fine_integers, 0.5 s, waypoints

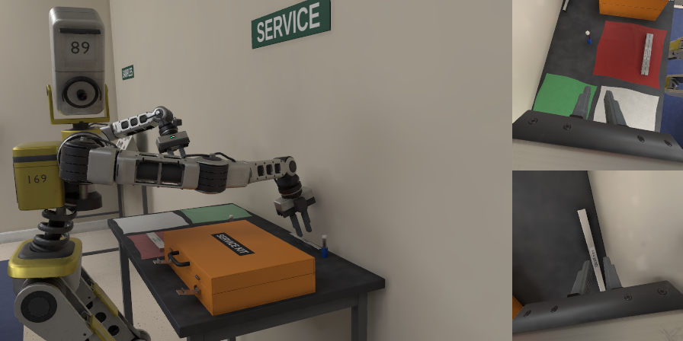R 653 -91 46, 31 4 -95, 94 13 31, 22. L 349 317 210, 22 -47 -85, -97 -15 -17, 26. Base. Camera 130 -1377 450, 28 95 -16, 96 -29 -3
65269,-9071,4583,19183,21942,3488,2197,34881,31663,21017,21130,-18915,7396,2567,0,0,0

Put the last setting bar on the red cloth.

65295,-9003,1819,19175,21933,3507,2197,34882,31668,21013,21129,-18912,7397,2567,-3,1,0
